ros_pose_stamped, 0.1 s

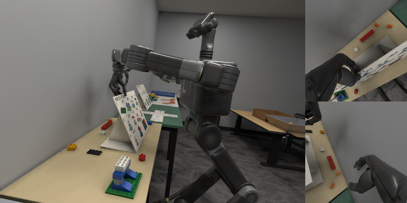R 463 -437 311, -1 1 -100, 92 39 0, 49, tips 15 15 124, 24 79 125, 6 79 125, -10 40 66, -21 39 59. L 417 -131 262, -60 14 -79, -77 17 62, 0, tips 15 -37 124, 22 -50 125, 6 -50 124, -10 -40 58, -22 -41 53. Base. Camera 341 780 390, -11 -98 -16, -99 9 10
right_pose: {position: {x: 0.4626, y: -0.4371, z: 0.3109}, orientation: {x: -0.553, y: -0.833, z: 0.000, w: 0.005}}
right_gripper: {position: 0.0490}
right_thumb: {thumb_x: 0.0150, thumb_y: 0.0149, thumb_z: 0.1245}
right_index: {index_x: 0.0235, index_y: 0.0790, index_z: 0.1254}
right_middle: {middle_x: 0.0060, middle_y: 0.0787, middle_z: 0.1248}
right_ring: {ring_x: -0.0099, ring_y: 0.0405, ring_z: 0.0661}
right_little: {little_x: -0.0210, little_y: 0.0393, little_z: 0.0595}
left_pose: {position: {x: 0.4174, y: -0.1307, z: 0.2624}, orientation: {x: 0.592, y: -0.736, z: -0.256, w: 0.204}}
left_gripper: {position: 0.0000}
left_thumb: {thumb_x: 0.0152, thumb_y: -0.0371, thumb_z: 0.1236}
left_index: {index_x: 0.0224, index_y: -0.0503, index_z: 0.1249}
left_middle: {middle_x: 0.0064, middle_y: -0.0504, middle_z: 0.1236}
left_ring: {ring_x: -0.0097, ring_y: -0.0404, ring_z: 0.0584}
left_little: {little_x: -0.0215, little_y: -0.0409, little_z: 0.0531}
base: {forward: 0.0000, left: 0.0000, turn_left: 0.000}

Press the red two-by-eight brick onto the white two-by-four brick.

right_pose: {position: {x: 0.4615, y: -0.4367, z: 0.3117}, orientation: {x: -0.553, y: -0.833, z: -0.001, w: 0.004}}
right_gripper: {position: 0.0488}
right_thumb: {thumb_x: 0.0150, thumb_y: 0.0152, thumb_z: 0.1244}
right_ring: {ring_x: -0.0099, ring_y: 0.0405, ring_z: 0.0663}
right_little: {little_x: -0.0214, little_y: 0.0393, little_z: 0.0588}
left_pose: {position: {x: 0.3839, y: -0.1234, z: 0.2752}, orientation: {x: 0.603, y: -0.750, z: -0.213, w: 0.169}}
left_thumb: {thumb_x: 0.0172, thumb_y: -0.0539, thumb_z: 0.1167}
left_index: {index_x: 0.0205, index_y: -0.0410, index_z: 0.1209}
left_middle: {middle_x: 0.0054, middle_y: -0.0444, middle_z: 0.1206}
left_ring: {ring_x: -0.0097, ring_y: -0.0411, ring_z: 0.0569}
left_little: {little_x: -0.0215, little_y: -0.0419, little_z: 0.0511}
